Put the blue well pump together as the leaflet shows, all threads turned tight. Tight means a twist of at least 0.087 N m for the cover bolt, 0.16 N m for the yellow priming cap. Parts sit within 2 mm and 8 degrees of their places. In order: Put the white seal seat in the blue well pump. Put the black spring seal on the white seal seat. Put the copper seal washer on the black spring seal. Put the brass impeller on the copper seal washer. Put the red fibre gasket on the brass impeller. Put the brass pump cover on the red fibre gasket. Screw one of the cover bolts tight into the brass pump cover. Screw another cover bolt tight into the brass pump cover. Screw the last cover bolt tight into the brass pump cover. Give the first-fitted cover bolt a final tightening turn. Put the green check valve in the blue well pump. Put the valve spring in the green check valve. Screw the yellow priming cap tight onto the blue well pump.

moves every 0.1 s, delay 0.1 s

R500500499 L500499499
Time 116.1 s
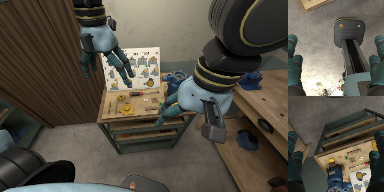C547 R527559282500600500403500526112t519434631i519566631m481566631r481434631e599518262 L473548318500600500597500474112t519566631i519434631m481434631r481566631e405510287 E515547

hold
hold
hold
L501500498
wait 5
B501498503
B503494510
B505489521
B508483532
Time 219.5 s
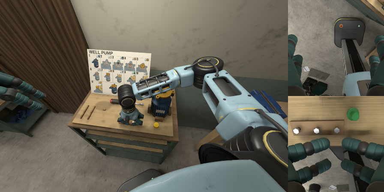C549 R484631317500600500599500486014t519485609i519515609m481515609r481485609e557556327 L424546281500600500591500541112t519566631i519434631m481434631r481566631e391510214 E476549

hold
R501500499
R501502499
R502510499
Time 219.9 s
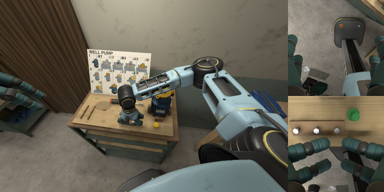C549 R484631317500600500599500486014t519485609i519515609m481515609r481485609e557557327 L424546281500600500591500541112t519566631i519434631m481434631r481566631e391510214 E476549

R503520498
R503526498
R502526498
R501519499
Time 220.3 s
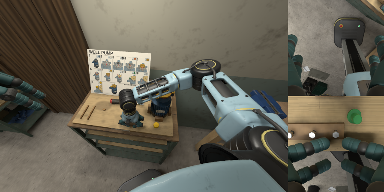C549 R484638316500600500599500486014t519485609i519515609m481515609r481485609e556560327 L424546281500600500591500541112t519566631i519434631m481434631r481566631e391510214 E476549

hold
hold
hold
hold
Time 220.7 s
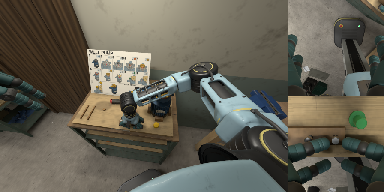C549 R484641316500600500599500486014t519485609i519515609m481515609r481485609e556561326 L424546281500600500591500541112t519566631i519434631m481434631r481566631e391510215 E476549

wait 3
R501500500
hold
hold
Rt500505500i500495500m500495500r500505500
hold
Rt500505500i500495500m500495500r500505500
Rt500505500i500495500m500495500r500505500
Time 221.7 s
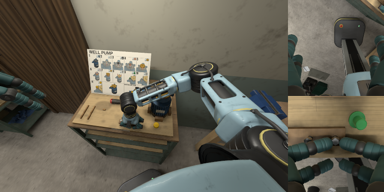C549 R484641316500600500599500486005t519490609i519511609m481510609r481489609e556561326 L424546281500600500591500541112t519566631i519434631m481434631r481566631e391510214 E476549

Rt500505500i500495500m500495500r500505500
Rt500499500i500501500m500495500r500505500
Rt500500499i500498498m500499498r500501498
Rt500502498i500496497m500498497r500502497
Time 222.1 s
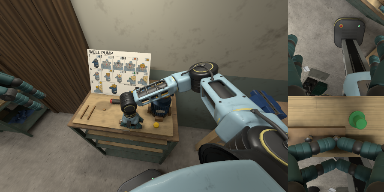C549 R484641317500600501599500486001t519491609i519509609m481507609r481493610e556561327 L424546281500600500591500541112t519566631i519434631m481434631r481566631e391510215 E476549

hold
Rt500503499m500497498r500503498
Ri500496498r500503498
Rt500503498i500495497m500497498r500504498
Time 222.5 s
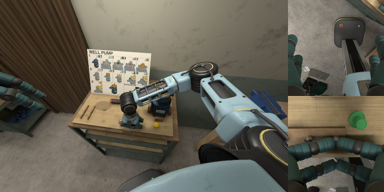C549 R484641317500600501599500486000t519492609i519509609m481506608r481494608e556561327 L424546281500600500591500541112t519566631i519434631m481434631r481566631e391510215 E476549

Rt500504498i500494497m500496498
Rt500504497i500494496m500496497r500504497
hold
R501494499t500505497i500492495m500495496r500505496
R501481499
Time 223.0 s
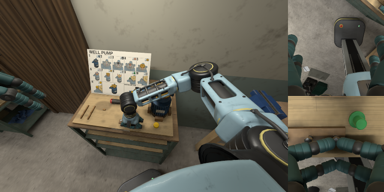C549 R484641317500600501599500486000t519492609i519509609m481506608r481494608e556561327 L424546281500600500591500541112t519566631i519434631m481434631r481566631e391510215 E476549

R504463500500505500500
R508447500500515500500
R514439500500528500500
R519439500500539500500
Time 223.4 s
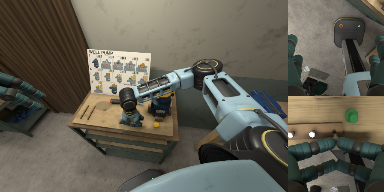C549 R486630317500600501598500478000t519492609i519509609m481506607r481494608e560556327 L424546281500600500591500541112t519566631i519434631m481434631r481566631e391510214 E476549

R523443501500547500500e529475496
R526448502499551500500e530478494
R528453503499552500500e530478492
R529457504499553500500
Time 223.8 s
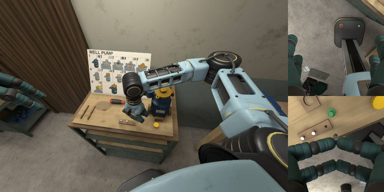C549 R492612317499600501576501435000t519492609i519509609m481506607r481494608e570549325 L424546281500600500591500541112t519566631i519434631m481434631r481566631e391510215 E476549

R530461506500553499500
R531463507500553499500
R531466509499553499500
R532468512499553500500
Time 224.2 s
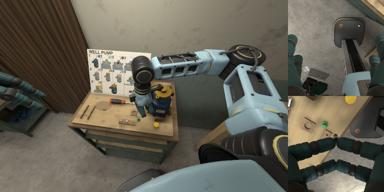C549 R501599319499600501529501404000t519492609i519509609m481506607r481494608e579544321 L424546281500600500591500541112t519566631i519434631m481434631r481566631e391509215 E476549

R533471514499553500500e530492484
R535474517500553500500e529494483
R536477520500553499500e528496483
R537480522500553499500e525498483
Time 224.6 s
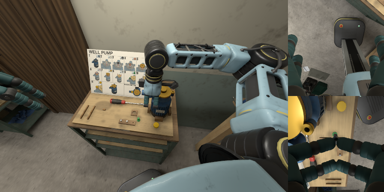C549 R511591324499600500473500404000t519492609i519509609m481506607r481494608e589542316 L424546281500600500591500541112t519566631i519434631m481434631r481566631e391509215 E476549

R538483526500553499500e524500483
R539487530500553500500e524502482
R541493534500552500500
R542499537500550500500
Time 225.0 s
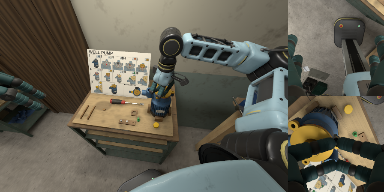C549 R523586333499600500425500434000t519492609i519509609m481506607r481494608e597543310 L424546281500600500591500541112t519566631i519434631m481434631r481566631e391510215 E476549

R539504535500543499500
R532509529500532499500
R521510520501521499500
R511507511
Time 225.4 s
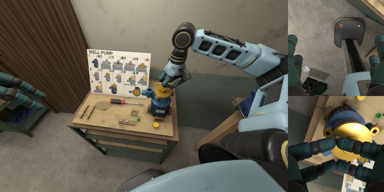C549 R535587343499600499404499473000t519492609i519509609m481506607r481494608e601545307 L424546281500600500591500541112t519566631i519434631m481434631r481566631e391510215 E476549

R505503504
hold
hold
hold
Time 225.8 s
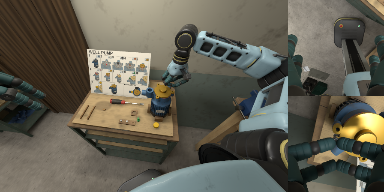C549 R537588345500600500402500480000t519492609i519509609m481506607r481494608e601545306 L424546281500600500591500541112t519566631i519434631m481434631r481566631e391510215 E476549

hold
hold
hold
R499499498
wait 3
R500500499
R499502498
R499504497
R499506496
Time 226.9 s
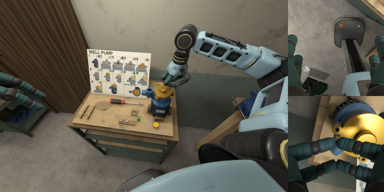C549 R536589345500600500402500479000t519492609i519509609m481506607r481494608e601546306 L424546281500600500591500541112t519566631i519434631m481434631r481566631e391510215 E476549

R499506496
R499507497
R499507498
R499507499
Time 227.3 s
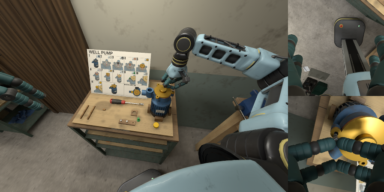C549 R536591344500600500402500479000t519492609i519509609m481506607r481494608e602546306 L424546281500600500591500541112t519566631i519434631m481434631r481566631e391510215 E476549

R500506499
R500506500
R500506500
R500506500
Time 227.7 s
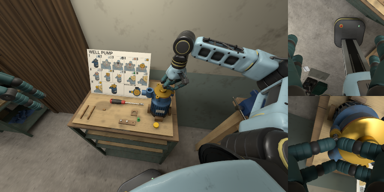C549 R536593345500600500402500479000t519492609i519509609m481506607r481494608e602547306 L424546281500600500591500541112t519566631i519434631m481434631r481566631e391510215 E476549

R500505500
R500505499
R500499499
R499499499
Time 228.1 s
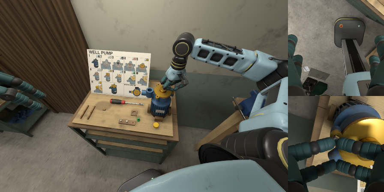C549 R536594345500600500402500479000t519491609i519508609m481506607r481494608e602547306 L424546281500600500591500541112t519566631i519434631m481434631r481566631e391510215 E476549

hold
hold
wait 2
R500499499500504500500
R503499499500524500500t500507495i500492493m500493495r500507495
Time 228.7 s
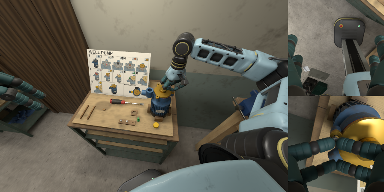C549 R536594345500600500402500479000t519491609i519508609m481506607r481494608e601547306 L424546281500600500591500541112t519566631i519434631m481434631r481566631e391510215 E476549

R507499499500546500500i500491493
R510499497500565500500
R511500495500574500500
R510500493500578500500
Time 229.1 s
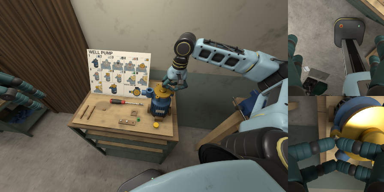C549 R538594345500600500404500526000t519491609i519508609m481506607r481494607e603548304 L424546281500600500591500541112t519566631i519434631m481434631r481566631e391510214 E476549

R509499490500579500500
R507499488500579500500
R505500487500579500500
R502500486500579500500
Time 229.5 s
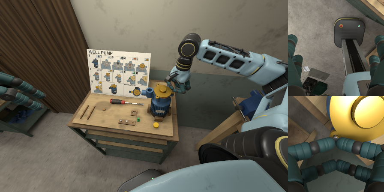C549 R541594342500600500456500590000t519492609i519508609m481506607r481494607e606549301 L424546281500600500591500541112t519566631i519434631m481434631r481566631e390510214 E476549

R499500485500579500500e504498495 Le500500500
R497500485500579500500
R494499486499579500500
R492499488499579500500
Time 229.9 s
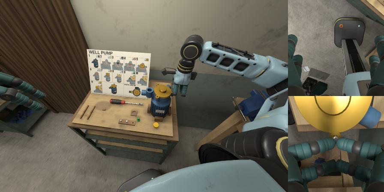C549 R541594338500600500538500592000t519492609i519508609m481506607r481494607e607549300 L424546281500600500591500541112t519566631i519434631m481434631r481566631e390509215 E476549

R490499490500579500500
R488499492500579500500
R487500494500575500500
R490499496500555500500
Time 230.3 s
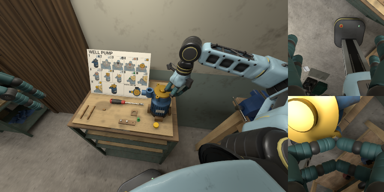C549 R538594336500600500595500532000t519492609i519508609m481506607r481494607e606548301 L424546281500600500591500541112t519566631i519434631m481434631r481566631e391509215 E476549

R494499497500532500500
hold
hold
hold
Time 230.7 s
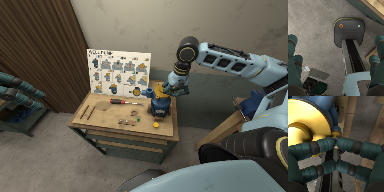C549 R537594335500600500600500495000t519492609i519508609m481506607r481494607e605548302 L424546281500600500591500541112t519566631i519434631m481434631r481566631e391509214 E476549

hold
R499500498500499500500t500505496i500493495m500495496r500505496
R500501498500494500500t500502499i500498499m500498499r500502499
R503501498500476500500t500499500i500501500m500501500r500499500
R506501499500455500500t500496500i500503500m500503500r500497500
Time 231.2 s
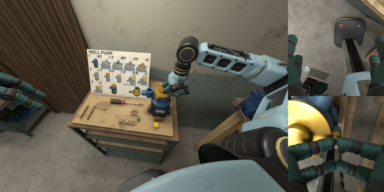C549 R537595335500600500600500497000t519492609i519509609m481506608r481494608e605548302 L424546281500600500591500541112t519566631i519434631m481434631r481566631e391509214 E476549

R509500501500439500500t500494500i500505500m500505500r500495500
R510500504500432500500t500495500i500506500m500506500r500494500e503498494
R510499506500429500500i500506500m500505501r500495501
R509499508500428500500i500502500
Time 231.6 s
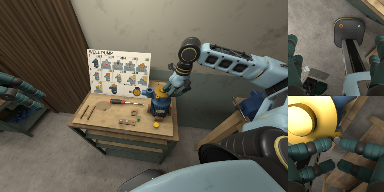C549 R539595336500600500588500547010t519487609i519513609m481511608r481490608e607549301 L424546281500600500591500541112t519566631i519434631m481434631r481566631e391509215 E476549

R507499508500428500500i500499500
R504500509500427500500
R502500510500427500500
R500499511501427500500
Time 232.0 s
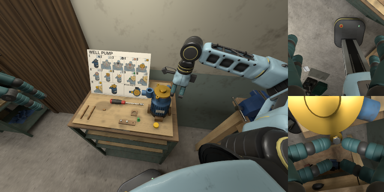C549 R541595339500600499520501598012t519486609i519514609m481513608r481487609e607549301 L424546281500600500591500541112t519566631i519434631m481434631r481566631e391510215 E476549

R498499511501428500500
R496499510500428500500
R493499508500428500500e492496508
R491500507500428500500e492495509
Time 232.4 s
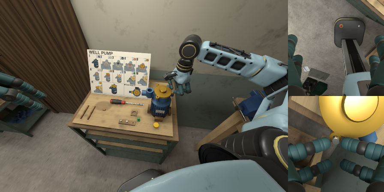C549 R541595342500600500454500589012t519486609i519514609m481513609r481487609e606549302 L424546281500600500591500541112t519566631i519434631m481434631r481566631e391510215 E476549

R490500505500427500500
R490499504500431500500
R492499501500449500500
R495499500
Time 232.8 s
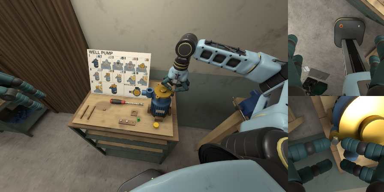C549 R538595345500600500405500531012t519486609i519514609m481513609r481487609e603548305 L424546281500600500591500541112t519566631i519434631m481434631r481566631e391509215 E476549

hold
hold
hold
R500500499500499500500
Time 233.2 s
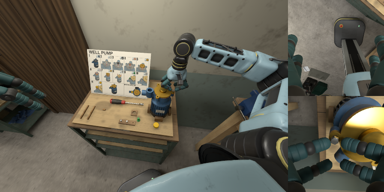C549 R537595345500600500400500506012t519486609i519514609m481513609r481487609e602547306 L424546281500600500591500541112t519566631i519434631m481434631r481566631e391509215 E476549

hold
hold
hold
Rt500505500i500495500m500496500r500505500
R501499499501499500500
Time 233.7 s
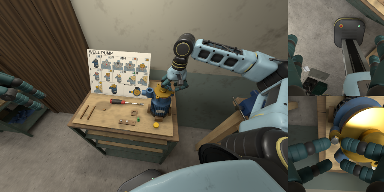C549 R537595345500600499400500505012t519486609i519514609m481513609r481487609e602548306 L424546281500600500591500541112t519566631i519434631m481434631r481566631e391509215 E476549

Rt500505500i500495500m500496500r500505500
R501498499501503500500t500500499i500495500m500496501r500505500
R503499498500521500500t500499499i500495500m500496500r500505500
R506499497500543500500t500499500i500501500m500495500
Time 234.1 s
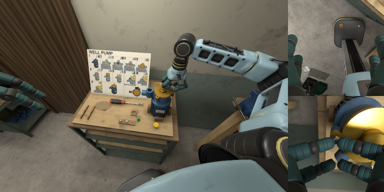C549 R537595345500600500400500506002t519490609i519508609m481508609r481493609e602548305 L424546281500600500591500541112t519566631i519434631m481434631r481566631e391509215 E476549

R510500495500560500500t500502499i500498498m500499498r500501498
R511500493500568500500t500504499i500497497m500497497r500502497
R510500491500571500500i500496497r500503497
R508500490500573500500t500504498i500495496
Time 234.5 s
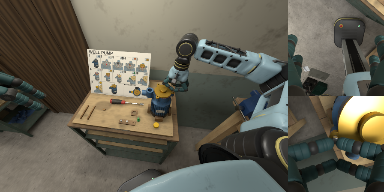C549 R540595344500600500416500555002t519490609i519508609m481507609r481494608e604548304 L424546281500600500591500541112t519566631i519434631m481434631r481566631e391509214 E476549

R506500488500573500500i500493495m500496497r500504497
R504500487500573500500
R501500487500573500500t500504497i500492494m500495496r500505496
R499500487500573500500e503498495
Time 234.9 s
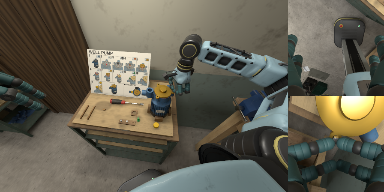C549 R542595341500600500489500599002t519491609i519509609m481507608r481495608e607549301 L424546281500600500591500541112t519566631i519434631m481434631r481566631e391509214 E476549

R497500487500573500500t500505497i500491494m500494496r500506496e501497497
R494500488500573500500
R492500489500573500500t500506496i500490493m500493495r500507495
R491500490500573500500
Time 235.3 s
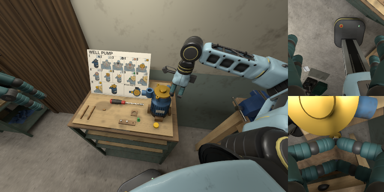C549 R541595337500600500563500578001t519491609i519509609m481506608r481495607e607549300 L424546281500600500591500541112t519566631i519434631m481434631r481566631e391510214 E476549

R489500492500573500500
R489500494500570500500
R491500496500552500500
hold
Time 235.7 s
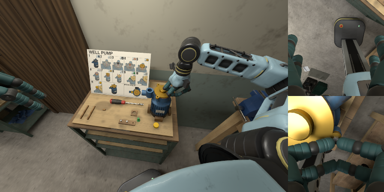C549 R538595336500600500599500512001t519491609i519509609m481506608r481495607e606549302 L424546281500600500591500541112t519566631i519434631m481434631r481566631e391509214 E476549

hold
hold
hold
hold
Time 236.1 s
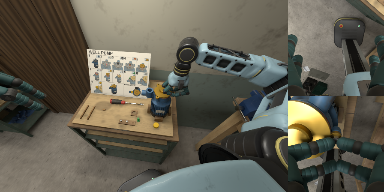C549 R537595335500600500600500494001t519491609i519509609m481506608r481495607e605548302 L424546281500600500591500541112t519566631i519434631m481434631r481566631e391510214 E476549

R500499498500500500500
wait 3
R500499498500500500500
hold
hold
Rm500494495r500506495
Rm500495495r500505495
R500499498500499500500t500503498i500495497m500498498r500501498
R500500498500497500500t500499500i500501500m500502500r500498500
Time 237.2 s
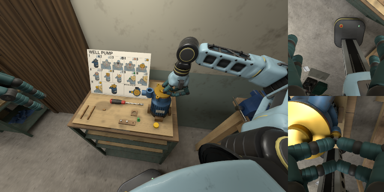C549 R537595335500600500600500493001t519491609i519509609m481506607r481495607e605548302 L424546281500600500591500541112t519566631i519434631m481434631r481566631e391510214 E476549

R502500497500483500500t500497500i500503500m500505500r500495500
R505500498500463500500t500495500i500505500m500506500r500494500
R508500501500445500500i500505500m500505500
R510500503500434500500m500504501r500495501
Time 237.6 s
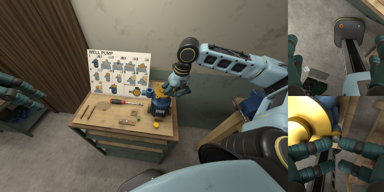C549 R538595335500600500597500523010t519487609i519513609m481512607r481489607e606549302 L424546281500600500591500541112t519566631i519434631m481434631r481566631e391510215 E476549

R510500506501430500500
R509500507500428500500m500502501r500497501
R507499508500428500500m500501501
R505499509500427500500r500499501
